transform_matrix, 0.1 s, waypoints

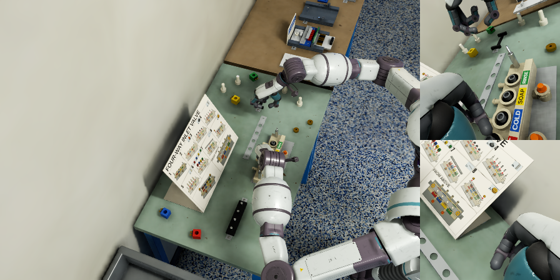R 739 -300 133, 1 -1 -100, 93 36 1, 13, tips 24 35 133, 26 81 136, 8 55 93. L 645 -37 73, 1 0 -100, -64 77 -1, 1, tips 24 -41 134, 27 -70 136, 9 -55 78. Base. Camera 334 975 1772, 28 -50 -82, -91 -40 -7
right matrix: -0.361 0.932 0.011 0.739 0.932 0.361 -0.013 -0.300 -0.016 0.006 -1.000 0.133; gripper: 0.013; thumb: 0.024 0.035 0.133; index: 0.026 0.081 0.136; middle: 0.008 0.055 0.093
left matrix: -0.767 -0.642 0.006 0.645 -0.642 0.767 -0.005 -0.037 -0.002 -0.008 -1.000 0.073; gripper: 0.001; thumb: 0.024 -0.041 0.134; index: 0.027 -0.070 0.136; middle: 0.009 -0.055 0.078
base: 0.000 0.000 0.000

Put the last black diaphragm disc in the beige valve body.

right matrix: -0.374 0.927 0.014 0.739 0.927 0.374 -0.009 -0.299 -0.014 0.010 -1.000 0.133; gripper: 0.012; index: 0.025 0.081 0.136; middle: 0.008 0.055 0.092
left matrix: -0.764 -0.645 0.010 0.658 -0.645 0.764 -0.007 -0.038 -0.003 -0.012 -1.000 0.060; gripper: 0.000; thumb: 0.025 -0.048 0.131; index: 0.028 -0.064 0.133; middle: 0.009 -0.056 0.078
base: -0.001 0.000 0.000
